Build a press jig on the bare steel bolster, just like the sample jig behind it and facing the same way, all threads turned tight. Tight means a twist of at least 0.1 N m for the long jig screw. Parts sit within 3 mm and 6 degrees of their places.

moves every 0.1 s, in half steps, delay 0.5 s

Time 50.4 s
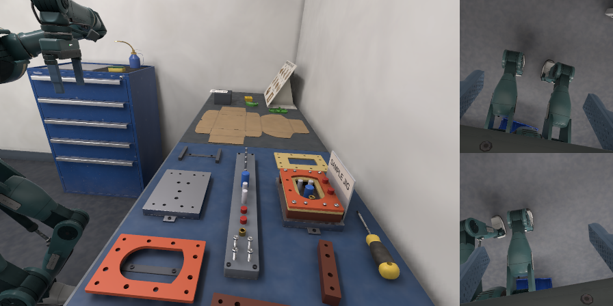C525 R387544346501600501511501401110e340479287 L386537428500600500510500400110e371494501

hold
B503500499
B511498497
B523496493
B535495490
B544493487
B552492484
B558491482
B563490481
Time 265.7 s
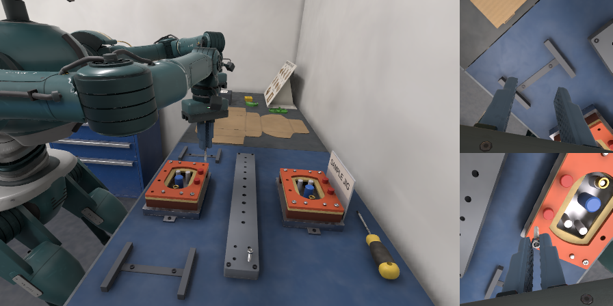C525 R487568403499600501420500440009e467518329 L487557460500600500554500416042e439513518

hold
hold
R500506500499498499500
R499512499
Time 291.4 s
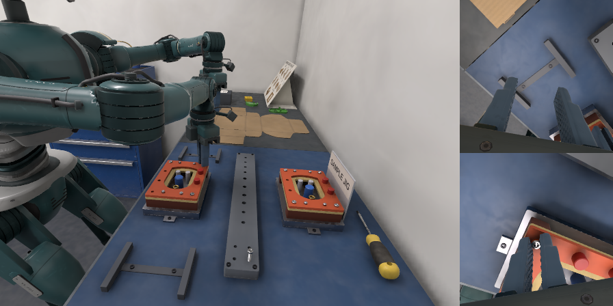C525 R484585409500600501555501416010e468524335 L487557460500600500554500416042e439513518

R500500500500610500500
R500500500500610500500
R500500500500610500500
R500500500500612500500
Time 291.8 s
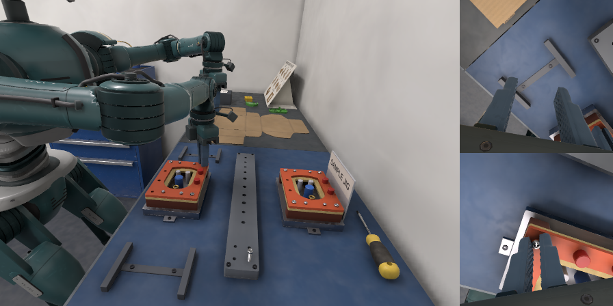C525 R484585409500600501542501409009e468524335 L487557460500600500554500416042e439513518

R500500500500610500500
R500500500500612500500
R500500500500612500500
R500500500500610500500
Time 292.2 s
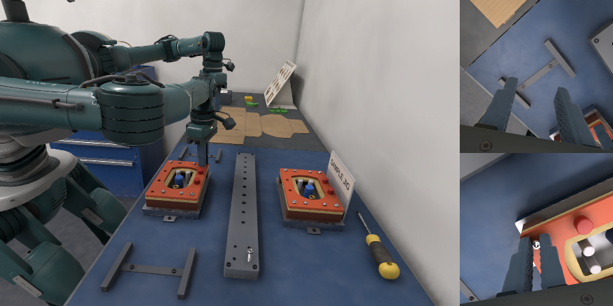C525 R484585409500600501462501407009e468524335 L487557460500600500554500416042e439513518

R500500500500612500500
R500500500500612500500
R500500500500610500500
R500500500500610500500
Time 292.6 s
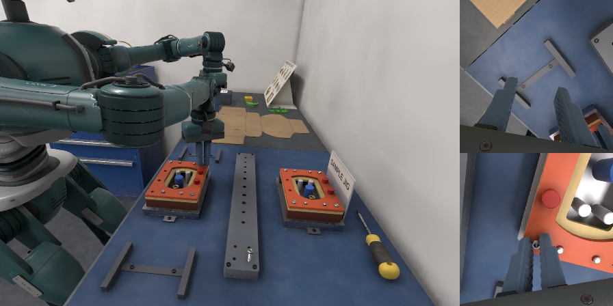C525 R484585409500600501406500466009e467525335 L487557460500600500554500416042e439513518

R500500500500612500500
R500500500500612500500
R500500500500610500500
R500500500500612500500
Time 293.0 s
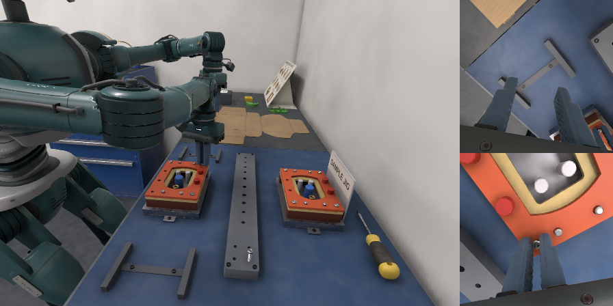C525 R484585409499600501412499547009e467526335 L487557460500600500554500416042e439513518

R500500500499612501500
R500500500499610501500
R500500500500604500500e499512499
R500500500500566500500
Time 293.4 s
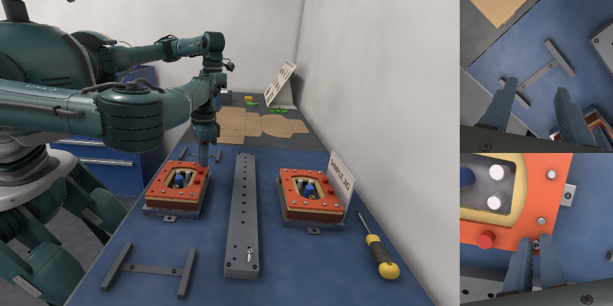C525 R484585409499600501475499597009e467527335 L487557460500600500554500416042e439513518

R500500500500524500500
hold
hold
R500500500500498500510
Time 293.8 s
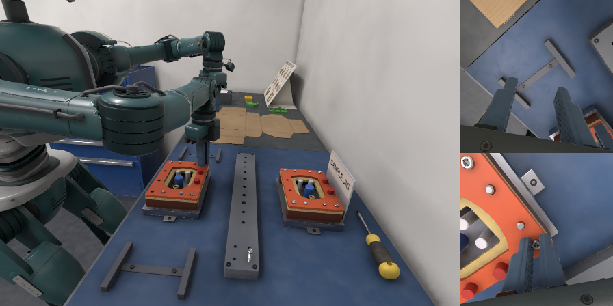C525 R484585409499600501555499584009e467528335 L487557460500600500554500416042e439513518

R500500500500498500505
hold
hold
R500500500500494500500
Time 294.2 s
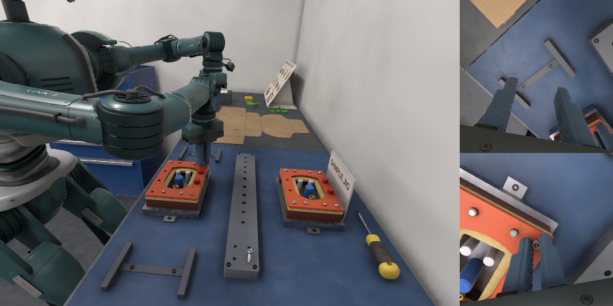C525 R484585409499600502577499564009e467529335 L487557460500600500554500416042e439513518

R500500500500454500500
R500500500500412500500
R500498500500394500500
R500498500500390500500
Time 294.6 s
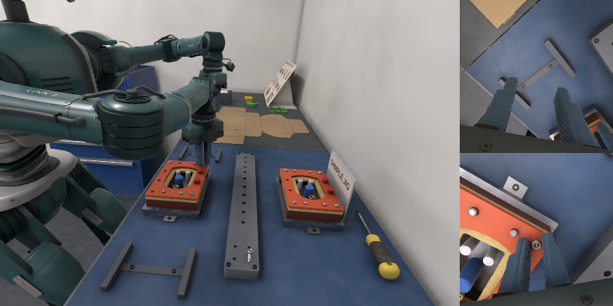C525 R484585409499600502577499564014e467529335 L487557460500600500554500416042e439513518

R500500500500388500500
R500502500500388500500
R500500500500390500500
R500500500500388500500
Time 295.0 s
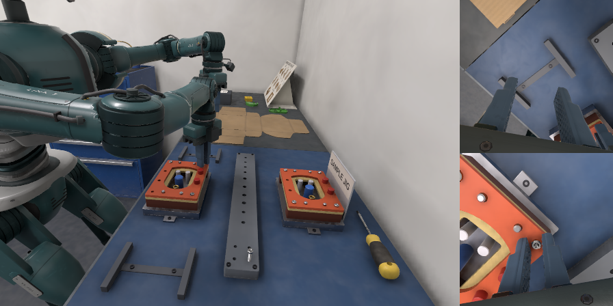C525 R484585409499600501551499586014e467529335 L487557460500600500554500416042e439513518

R500500500501388501500
R500500500501390501500
R500500500500388500500
R500500500500390500500
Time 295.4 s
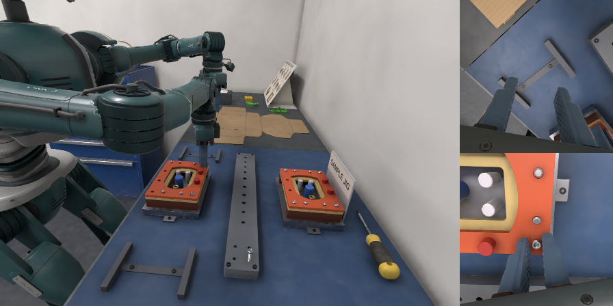C525 R484585409499600501471499596014e467527335 L487557460500600500554500416042e439513518

R500500500500388500500
R500500500501388501500
R500500500501388501500
R500500500500390500500
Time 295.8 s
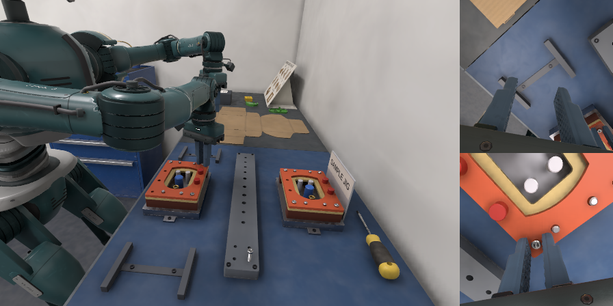C525 R484585409499600501409499542014e467526335 L487557460500600500554500416042e439513518

R500500500501388499500
R500498500500388500500
R501498499500390500500
R501500501500390500500
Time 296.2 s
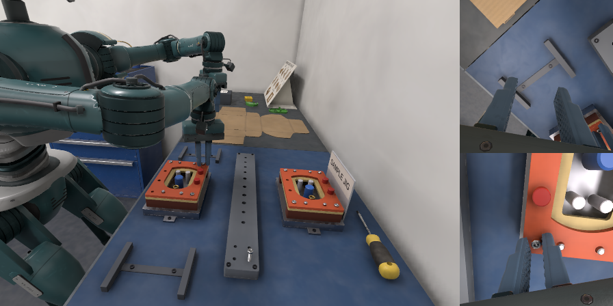C525 R484585409499600500408499461014e467525336 L487557460500600500554500416042e439513518

R500500500500388500500
R500500500500394500500
R500500500500436500500
R500500500500478500500
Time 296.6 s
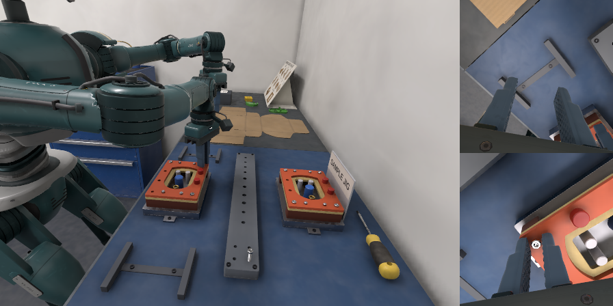C525 R484585409500600501466501406014e468525335 L487557460500600500554500416042e439513518

hold
R500500500500500500486
hold
hold
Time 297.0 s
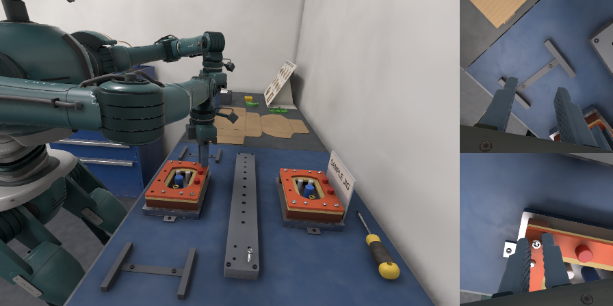C525 R484584409500600501546501411014e468524335 L487557460500600500554500416042e439513518

hold
R500500500500508500500
R500500500500546500500
R500500500500588500500
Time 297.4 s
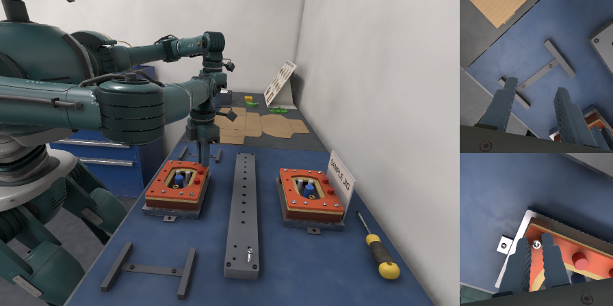C525 R484584409500600501554501416011e468524335 L487557460500600500554500416042e439513518

R500500500500608500500
R500500500500612500500
R500500500500610500500
R500500500500612500500
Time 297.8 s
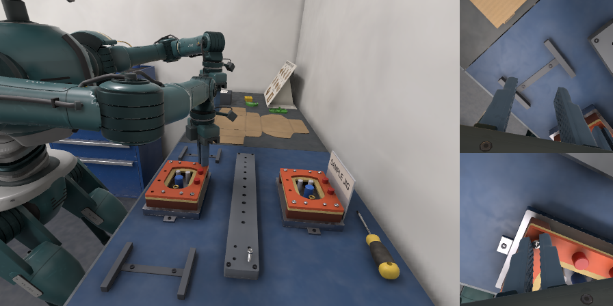C525 R484584409500600501552501415009e468524335 L487557460500600500554500416042e439513518

R500500500500612500500
R500500500500610500500
R500500500500610500500
R500500500500612500500
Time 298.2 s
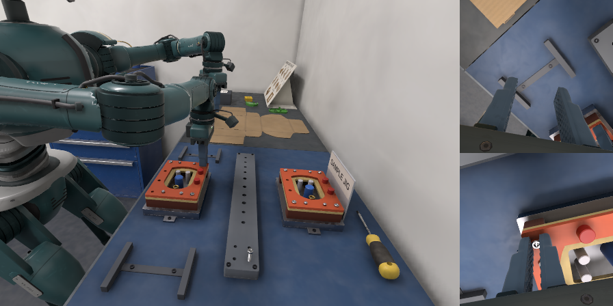C525 R484584409500600501482501402009e468524335 L487557460500600500554500416042e439513518

R500500500500612500500
R500500500500612500500
R500500500500610500500
R500500500500610500500
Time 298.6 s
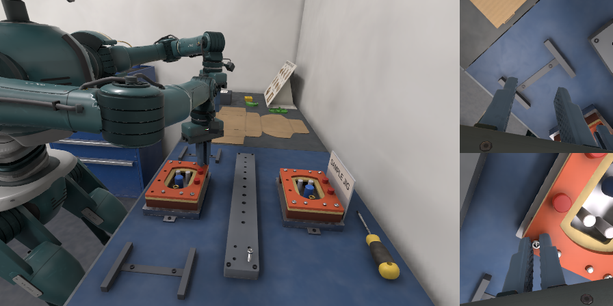C525 R484584409500600501415500447009e467525335 L487557460500600500554500416042e439513518

R501500501500610500500
R501500501500612500500
R501500501500610500500
R501500501500612500500
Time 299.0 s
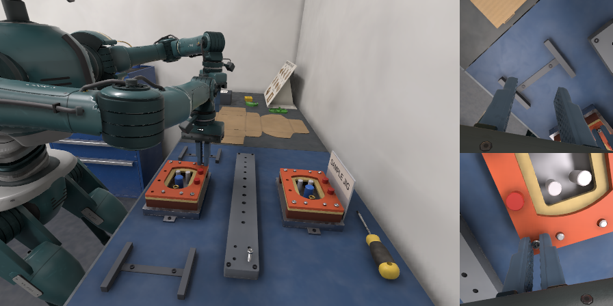C525 R484585409499600501404499528009e467526335 L487557460500600500554500416042e439513518

R501500501500612500500
R501500501500612500500
R500500500500612500500
R499500501500604500500
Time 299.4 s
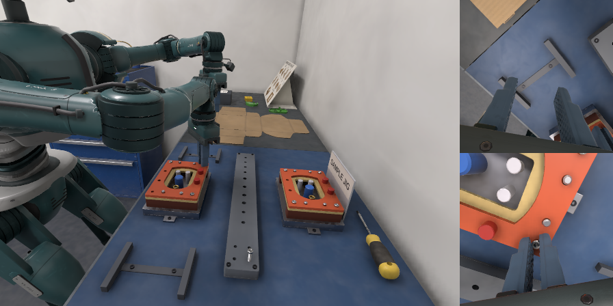C525 R484585409499600501456499590009e467527335 L486557460500600500554500416042e439513518

R499500501500566500500
hold
R499500501500506500500
hold
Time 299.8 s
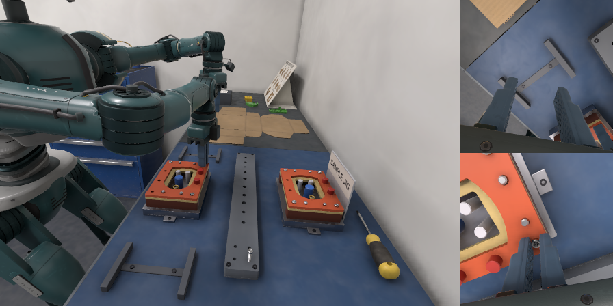C525 R485585409499600501536499593009e467528335 L487557460500600500554500416042e439513518

hold
R499500501500500500510
R499500501500500500506
hold
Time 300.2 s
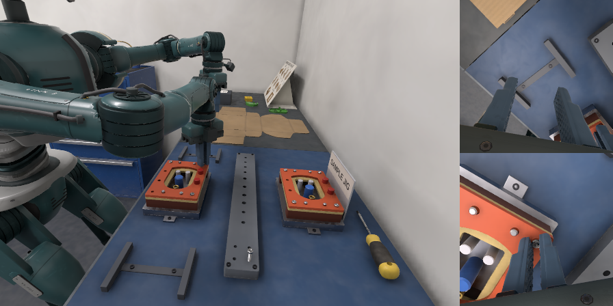C525 R484585409500600501576499565009e467529335 L487557460500600500554500416042e439513518

R501500499
hold
hold
hold
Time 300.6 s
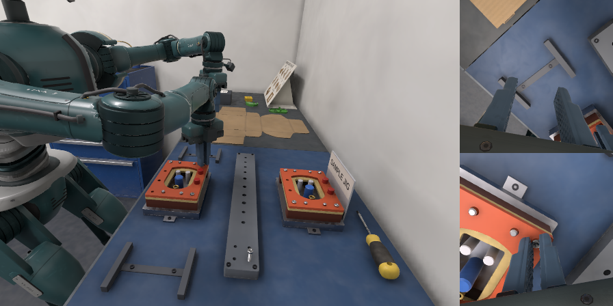C525 R484585409500600501577499564013e467529335 L487557460500600500554500416042e439513518

R500480497500496500500
R505462490500492500500
R511464471500482500500
R520480451500470500505
R523488440501464501500
R522492439500464503500
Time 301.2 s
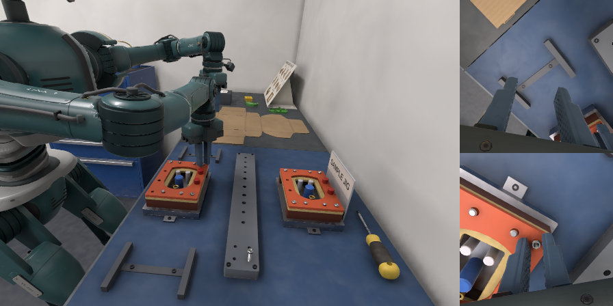C525 R484584409500600501577499564015e467529335 L487557460500600500554500416042e439513518

R523496440499464501500
R525498439499464499500
R525498439500464500500
R525498439500464500500
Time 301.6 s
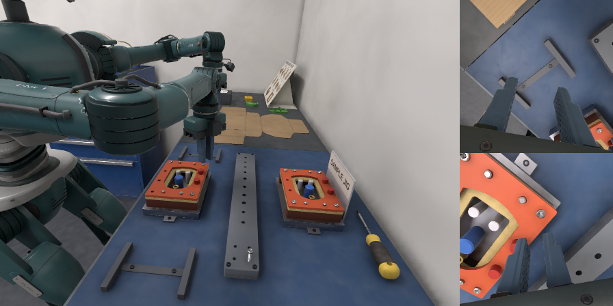C525 R488578402500600501565499576020e467525330 L487557460500600500554500416042e439513518

R523500440500466500500
R522502439500464500500
R523502437500464500500
R525502439500464500500
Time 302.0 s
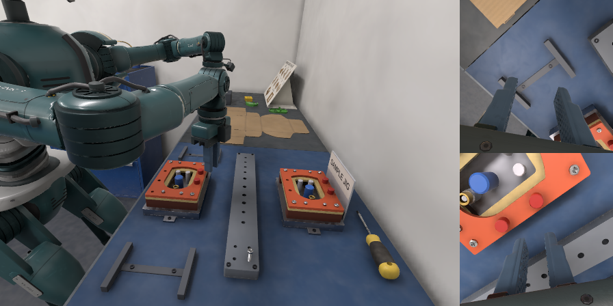C525 R493577388500600501542499591020e465524319 L487557460500600500554500416042e439513518

R525502439500464500500
R525502439500464500500
R523504440500464500500
R523506440500464500500
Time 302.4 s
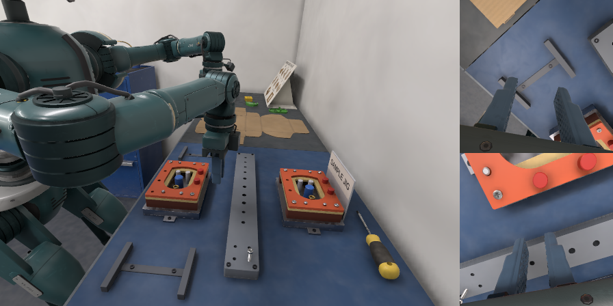C525 R498577374499600501516499599020e462524309 L487557460500600500554500416042e439513518

R525506439499464499500
R523506437499464499500
R523508437500464500500
R525510439500464500500
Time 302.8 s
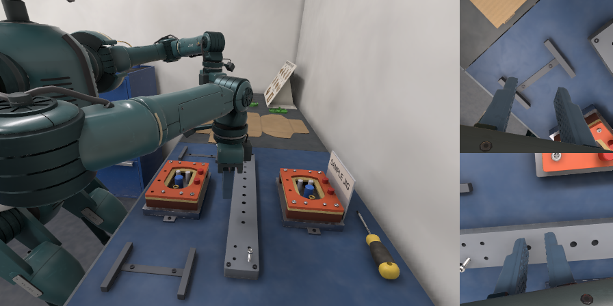C525 R504577361499600501489499599020e458524301 L487557460500600500554500416042e439513518

R525512441500464500500
R522514444500466500500
R519516455500472500500
R512518466499478499500
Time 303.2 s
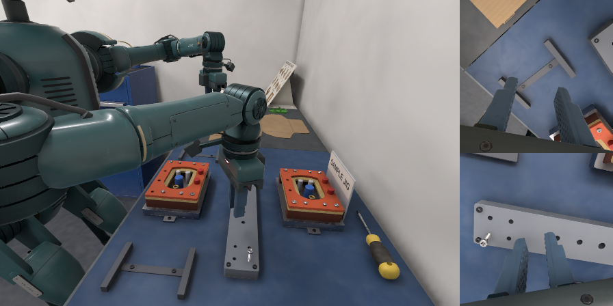C525 R509579347500600501462499593020e455524296 L487557460500600500554500416042e439513518

R506512483499488499500
hold
hold
hold
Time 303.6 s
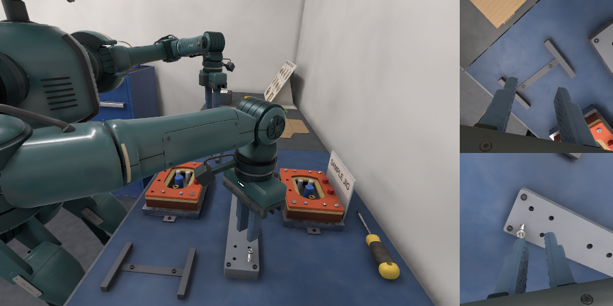C525 R514582335499600501440499580020e452525292 L487557460500600500554500416042e439513518

hold
R500512503
R500522503
R499518501
R500508500
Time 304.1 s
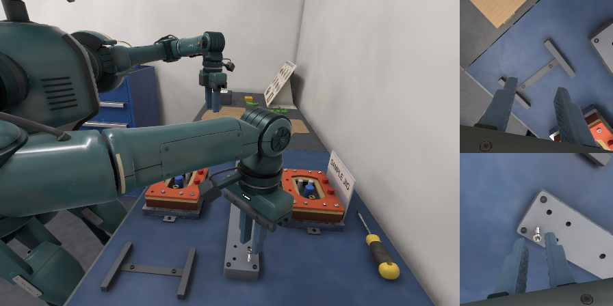C525 R515584332500600500434500575020e451526291 L487557460500600500554500416042e439513518

R500504500501500499500
R500506500
hold
hold
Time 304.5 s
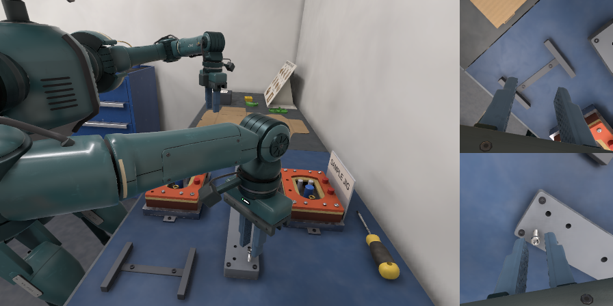C525 R515587332500600500434500575020e452527291 L487557460500600500554500416042e439513518

R500500500500500500480
hold
hold
hold
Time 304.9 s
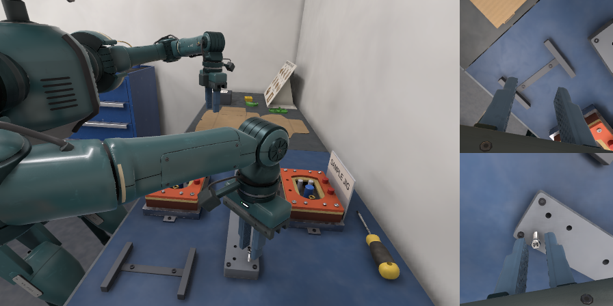C525 R515588332500600501434500575020e451528291 L487557460500600500554500416042e439513518

hold
hold
R500476500
R499452501500498500500
